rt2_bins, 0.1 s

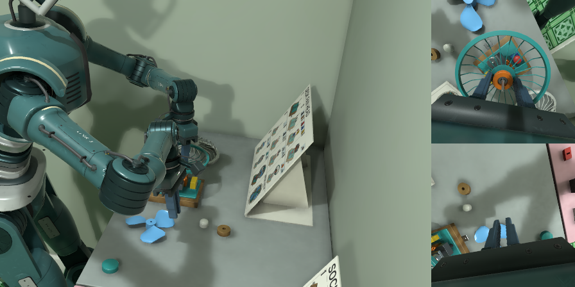R 373 -174 113, 16 -7 -98, -39 -92 0, 13. L 402 80 119, 0 0 -100, -43 90 0, 47. Base. Camera 274 -1269 882, 15 87 -46, 99 -13 8

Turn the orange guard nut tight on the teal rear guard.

0 128 128 128 128 128 128 226 128 128 128 128 128 128 146 128 128 128
